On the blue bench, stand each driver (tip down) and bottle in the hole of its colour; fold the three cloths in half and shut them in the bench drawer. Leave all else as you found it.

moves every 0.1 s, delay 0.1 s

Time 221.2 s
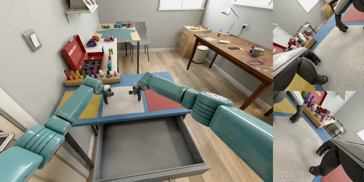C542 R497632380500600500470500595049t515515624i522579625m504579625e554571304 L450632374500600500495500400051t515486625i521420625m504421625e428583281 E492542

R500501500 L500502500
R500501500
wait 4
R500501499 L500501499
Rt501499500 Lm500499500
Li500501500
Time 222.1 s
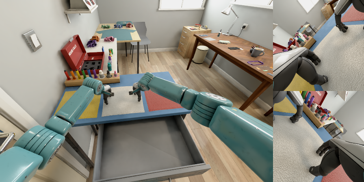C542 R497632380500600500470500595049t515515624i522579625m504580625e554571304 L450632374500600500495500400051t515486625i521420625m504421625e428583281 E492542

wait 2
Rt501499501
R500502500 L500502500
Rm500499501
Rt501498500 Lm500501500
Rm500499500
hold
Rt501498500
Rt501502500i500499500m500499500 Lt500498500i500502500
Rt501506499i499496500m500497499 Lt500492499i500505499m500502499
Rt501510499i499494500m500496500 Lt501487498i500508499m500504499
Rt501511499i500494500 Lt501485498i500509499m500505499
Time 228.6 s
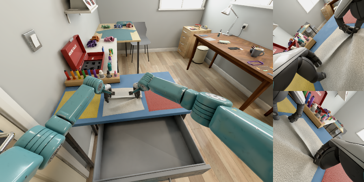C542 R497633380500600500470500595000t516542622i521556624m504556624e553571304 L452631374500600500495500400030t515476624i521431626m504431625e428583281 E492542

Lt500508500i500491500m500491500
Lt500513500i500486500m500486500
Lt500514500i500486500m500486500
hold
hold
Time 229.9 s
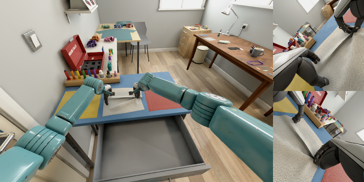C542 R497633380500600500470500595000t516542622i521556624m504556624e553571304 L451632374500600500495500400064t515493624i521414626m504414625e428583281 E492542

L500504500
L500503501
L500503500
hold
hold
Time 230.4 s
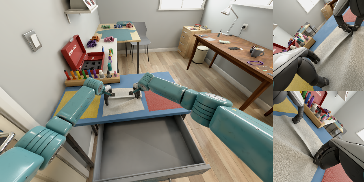C542 R497633380500600500470500595000t516542622i521556624m504556624e553571304 L451633374500600500495500400064t515493624i521414626m504414625e429583281 E492542

Lt501498500m500501500
Lt501493500i500502500m500502500
Lt501489500i500505500m500503500
Lt501487500i500507500m500504500
Lt501483498i500511499m500507499
L500503500m500507499
Lt500490498i500509499m500507499
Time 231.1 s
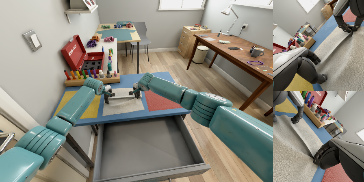C542 R497633380500600500470500595000t516542622i521556624m504556624e553571304 L451633375500600500495500400043t516479624i521421625m504420625e429583281 E492542

Lt500497500m500505500
Lt500501501i500504500
Lt500504501i500502500m500501501
Lt499508501i500499500m500498501
Lt499510501i500497500m500496501
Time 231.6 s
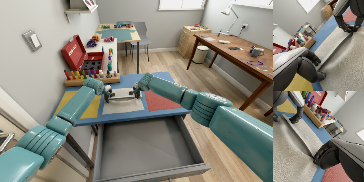C542 R497633380500600500470500595000t516542622i521556624m504556624e553571304 L452633375500600501495501400035t516475624i521425625m504425625e429583281 E492542

Lt499509500
Lt500508500i500497500m500496500
Lt500507500m500496500
Lt500505501i500497501
Lt500501501i500498501
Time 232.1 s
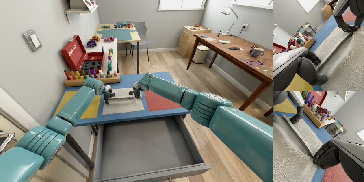C542 R497633380500600500470500595000t516542622i521556624m504556624e553571304 L452633375500600500495500400048t515485624i521423625m504422625e429583281 E492542

Lt501494500i500502500m500501500
Lt501489499i500505499m500504500
Lt501485498i500507499m500505500
Lt501484497i500509498m500506499
Lt501486497i500509499m500506499
Lt500495499i500505499m500506499
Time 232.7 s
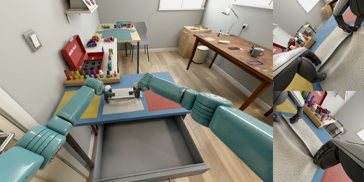C542 R497633380500600500470500595000t516542622i521556624m504556624e553571304 L451633375500600500495500400028t516471622i521431624m504425624e429583281 E492542

Li500502500m500505500
Lt499502502i500500501
Lt500502501
Lm500503500
Lm500503500
Lt500502501
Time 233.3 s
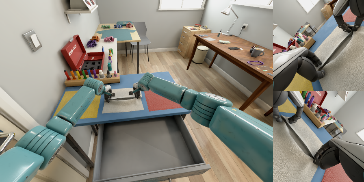C542 R497633380500600500470500595000t516542622i521556624m504556624e553571304 L452633375500600500495500400022t516469623i521434625m504430624e429583281 E492542

Lt499503501i500499500
hold
Li500499501
Lt500501500
Lt500499500i500501500m500502500
Lt500497499i500502499m500502500
Lt501491498i500506498m500504499
Lt501486496i500509498m500505499
Lt501487496i500509498m500506499
Lt501490497i500506498m500505499
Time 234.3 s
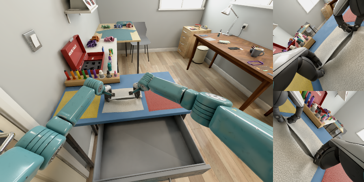C542 R497633380500600500470500595000t516542622i521556624m504556624e553571304 L451633375500600500495500400011t516463622i521439623m504434624e429583281 E492542

Li500505499m500505499
Lt500495499m500505499
Lt500494499i499506499
Lt500493498i499507498m500503500
Lt500493498m500503500
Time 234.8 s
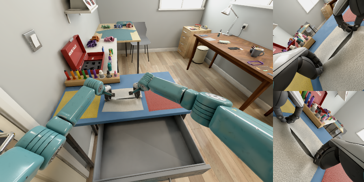C542 R497633380500600500470500595000t516542622i521556624m504556624e553571304 L451633374500600500495500400000t517457621i521442623m504441623e429583281 E492542

Lt500492497i500508497m500503500
Li500509497
Lt501491497m500503499
hold
Lm500503499
Lt500490496i499510497
Lm500503499
R500499500 L500500500
R500497500 L500497500m500503499
R500494500 L499495500t501489496i500510496
R500492500 L499492500
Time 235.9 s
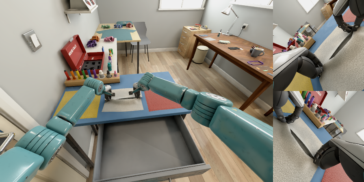C542 R497632380500600500470500595000t516542622i521556624m504556624e554571304 L452632374500600500495500400000t516457622i520443624m504444623e429583281 E492542

R500490500 L500489501i500511496m500502500
R500489500 L500488501
R500486501 L500486501t501489496m500502500
R500484500 L500484500
R500482500 L500482500t501488495i499512496
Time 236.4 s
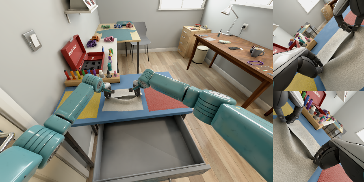C542 R497627380500600500470500595000t516542622i521556624m504555623e555569305 L452627374500600500495500400000t516456622i522443625m504446623e428582281 E492542

R501482500 L500481500m501502499
R500481500 L500481500
R500480500 L500480500
R500478500 L500479500i498512495
R500479500e504487504 L500478500
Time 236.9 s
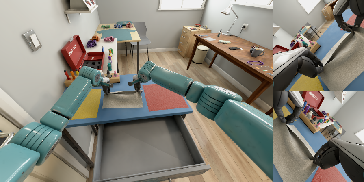C542 R497617380500600500470500595000t516542622i521556624m504555623e558565306 L451617374500600500495500400000t517456622i522443625m505447623e426580282 E492542

R500480500 L500480500
R500481500 L500481500
R500483500 L500483500
R500486500 L500486500
R500489500 L500490500
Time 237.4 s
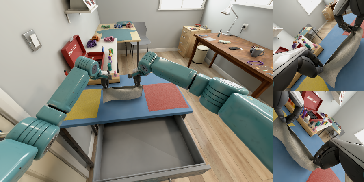C542 R497606380500600500470500595000t516542622i521556624m504555623e559560308 L451606374500600500495500400000t516456622i521443625m505447623e425577284 E492542

R500493500 L500493500
R500497500 L500496500
R500499500
hold
hold
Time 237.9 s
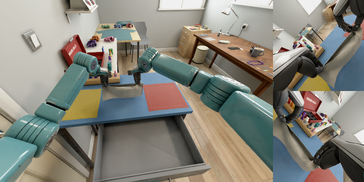C542 R497603380500600500470500595000t516542622i521556624m504555623e559558308 L452603374500600500495500400000t516456622i521443625m505447623e425575285 E492542

hold
hold
hold
hold
hold
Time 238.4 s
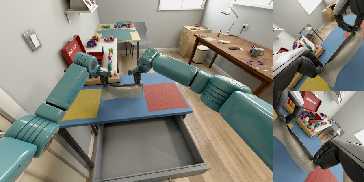C542 R497603380500600500470500595000t516542622i521556624m504555623e559558308 L452603374500600500495500400000t516456622i521443625m505447623e425575285 E492542

hold
hold
hold
hold
hold
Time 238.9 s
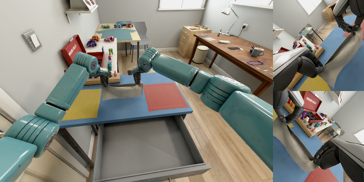C542 R497603380500600500470500595000t516542622i521556624m504555623e559558308 L452603374500600500495500400000t516456622i521443625m505447623e425575285 E492542

hold
hold
hold
hold
hold
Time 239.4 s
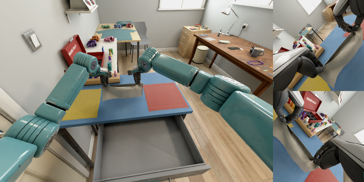C542 R497603380500600500470500595000t516542622i521556624m504555623e559558308 L452603374500600500495500400000t516456622i521443625m505447623e425575285 E492542

hold
R502500493 L502500493
R503501485 L503500485
R506502476 L505500476
R507501470 L506500470e483516486
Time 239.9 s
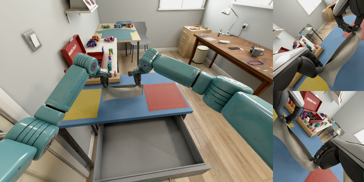C542 R498603377500600500470500595000t516542622i521556624m504555623e562559307 L452603371500600500495500400000t516456622i521443625m505447623e424578283 E492542

R508501467 L508501467e479513486
R508501466 L508502466e483513486
R508502466 L508502466e489515485
R508502467 L508502466e492515485
R507502467 L507502466e493514486
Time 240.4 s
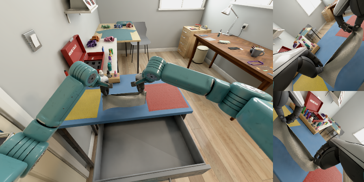C542 R502604360500600501470499595000t516542622i521556624m504555623e575563304 L456604355500600501495501400000t516456622i521443625m505447623e416586276 E492542

R507503468 L507503467
R506507470 L506507470
R505511472 L506511473
R504515476 L504515476
R503518480e508507494 L503519479
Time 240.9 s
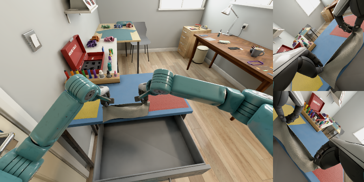C542 R505607344500600501470499595000t516542622i521556624m504555623e583567300 L459606338500600500495500400000t516456622i521443625m505447623e413594268 E492542

R502522486 L502522485
R501524491 L501523491
R501525494 L500524496
R500525497 L500525497
R500525499 L501526498e503510486
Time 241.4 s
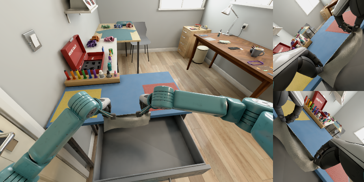C542 R506618337500600500470500595000t516542622i521556624m504555623e586572297 L460618331500600500495500400000t516456622i521443625m505447623e411600260 E492542

R500525499 L501525499
R501524498 L500524498
R501522497 L500522497
R501518495 L500518495
R501513493 L501513493
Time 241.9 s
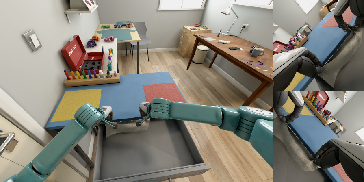C542 R506631336500600500470500595000t516542622i521556624m504555623e585578294 L460631330500600500495500400000t516456622i521443625m505447623e412604254 E492542

R501509492 L501509492
R501507491 L502507491
R502506489e503501498 L502506489
R502506488 L501506488
R502505488 L501506488
